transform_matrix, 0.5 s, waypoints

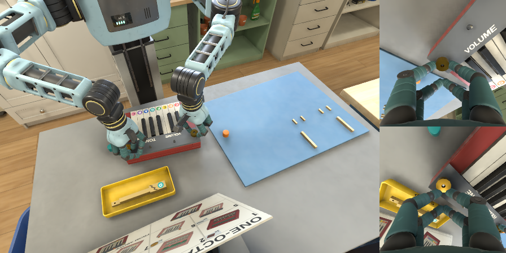R 521 -176 66, 10 6 -99, -50 87 0, 4, tips 18 -8 128, 19 12 129, -19 5 127, -19 -5 127. L 532 40 66, -8 13 -99, -88 -48 0, 17, tips 20 16 131, 19 -18 131, -19 -4 127, -19 6 127. Base. Camera 922 -153 630, -57 24 -79, 45 89 -5
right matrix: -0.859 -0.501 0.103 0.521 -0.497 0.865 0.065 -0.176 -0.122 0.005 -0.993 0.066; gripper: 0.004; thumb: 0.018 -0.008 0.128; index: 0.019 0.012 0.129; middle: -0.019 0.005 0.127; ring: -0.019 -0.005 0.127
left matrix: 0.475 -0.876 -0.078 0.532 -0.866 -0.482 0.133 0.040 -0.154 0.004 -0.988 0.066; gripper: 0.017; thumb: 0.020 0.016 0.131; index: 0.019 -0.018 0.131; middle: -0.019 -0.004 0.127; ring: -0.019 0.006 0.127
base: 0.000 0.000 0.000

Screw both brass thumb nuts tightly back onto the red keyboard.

right matrix: -0.963 -0.248 0.108 0.519 -0.247 0.969 0.028 -0.185 -0.112 0.000 -0.994 0.066; gripper: 0.000; thumb: 0.018 -0.002 0.126; index: 0.019 -0.002 0.123; middle: -0.019 -0.003 0.122; ring: -0.019 0.004 0.122
left matrix: 0.477 -0.875 -0.077 0.531 -0.865 -0.483 0.137 0.043 -0.157 0.001 -0.988 0.067; gripper: 0.002; thumb: 0.019 -0.013 0.116; index: 0.020 0.023 0.105; middle: -0.019 0.023 0.107; ring: -0.019 -0.021 0.108
base: 0.000 0.000 -0.001
